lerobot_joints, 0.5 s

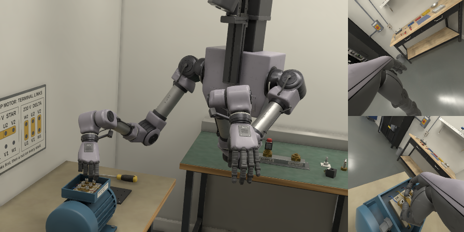R joints 20 21 99 46 -89 -36, 542 -313 217, 0 0 -100, 70 71 0, 5, tips 15 32 108, 22 61 110, 5 44 74, -11 40 66, -27 37 59. L joints 42 -13 102 -36 -110 20, 564 263 422, 0 0 -100, -80 -61 0, 96, tips 15 12 123, 26 -105 124, 5 -106 125, -16 -106 122, -40 -102 103. Torso joints 542. Base. Camera 1650 746 883, -81 -53 -26, -56 83 7
{"right_j1.pos": 20.2, "right_j2.pos": 21.2, "right_j3.pos": 98.6, "right_j4.pos": 46.3, "right_j5.pos": -89.1, "right_j6.pos": -36.1, "right_grip.pos": 6, "right_thumb_x.pos": 15.0, "right_thumb_y.pos": 32.0, "right_thumb_z.pos": 108.1, "right_index_x.pos": 22.2, "right_index_y.pos": 61.1, "right_index_z.pos": 109.6, "right_middle_x.pos": 5.0, "right_middle_y.pos": 43.7, "right_middle_z.pos": 73.9, "right_ring_x.pos": -11.3, "right_ring_y.pos": 40.1, "right_ring_z.pos": 65.6, "right_little_x.pos": -27.0, "right_little_y.pos": 37.3, "right_little_z.pos": 59.2, "left_j1.pos": 41.7, "left_j2.pos": -12.8, "left_j3.pos": 102.0, "left_j4.pos": -36.3, "left_j5.pos": -109.7, "left_j6.pos": 20.2, "left_grip.pos": 100, "left_thumb_x.pos": 15.0, "left_thumb_y.pos": 12.0, "left_thumb_z.pos": 123.1, "left_index_x.pos": 25.9, "left_index_y.pos": -105.4, "left_index_z.pos": 124.4, "left_middle_x.pos": 5.0, "left_middle_y.pos": -106.2, "left_middle_z.pos": 125.3, "left_ring_x.pos": -16.1, "left_ring_y.pos": -106.3, "left_ring_z.pos": 121.7, "left_little_x.pos": -39.7, "left_little_y.pos": -102.0, "left_little_z.pos": 103.2, "t1.pos": 541.9, "forward.pos": 0.0, "left.pos": 0.0, "turn_left.pos": 0.0}

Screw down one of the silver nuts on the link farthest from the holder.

{"right_j1.pos": 22.1, "right_j2.pos": 22.5, "right_j3.pos": 101.5, "right_j4.pos": 47.9, "right_j5.pos": -92.6, "right_j6.pos": -33.0, "right_grip.pos": 5, "right_thumb_x.pos": 15.0, "right_thumb_y.pos": 32.1, "right_thumb_z.pos": 108.1, "right_index_x.pos": 21.7, "right_index_y.pos": 60.5, "right_index_z.pos": 109.5, "right_middle_x.pos": 5.0, "right_middle_y.pos": 43.7, "right_middle_z.pos": 74.0, "right_ring_x.pos": -11.3, "right_ring_y.pos": 40.1, "right_ring_z.pos": 66.0, "right_little_x.pos": -27.3, "right_little_y.pos": 37.4, "right_little_z.pos": 58.6, "left_j1.pos": 41.7, "left_j2.pos": -12.8, "left_j3.pos": 101.9, "left_j4.pos": -36.3, "left_j5.pos": -109.6, "left_j6.pos": 20.2, "left_grip.pos": 100, "left_thumb_x.pos": 15.0, "left_thumb_y.pos": 11.9, "left_thumb_z.pos": 123.1, "left_index_x.pos": 25.9, "left_index_y.pos": -105.4, "left_index_z.pos": 124.4, "left_middle_x.pos": 5.0, "left_middle_y.pos": -106.2, "left_middle_z.pos": 125.3, "left_ring_x.pos": -16.1, "left_ring_y.pos": -106.3, "left_ring_z.pos": 121.7, "left_little_x.pos": -39.7, "left_little_y.pos": -102.0, "left_little_z.pos": 103.2, "t1.pos": 541.9, "forward.pos": -0.1, "left.pos": 0.0, "turn_left.pos": 0.0}
